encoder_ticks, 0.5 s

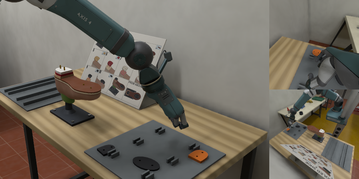R joints -49 57 71 25 71, 506 561 875, -31 51 -80, 90 -12 -42, 28, tips 15 17 110, 16 76 109, 6 44 73. Torso joints 634. Base. Camera 1028 -102 1306, -67 64 -37, 69 72 0
1495,2696,2854,2337,2853,28,15,17,110,16,76,109,6,44,73,634,0,0,2048

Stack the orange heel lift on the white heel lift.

1552,2843,2772,2025,2623,32,16,15,108,16,80,109,6,44,74,634,0,0,2048
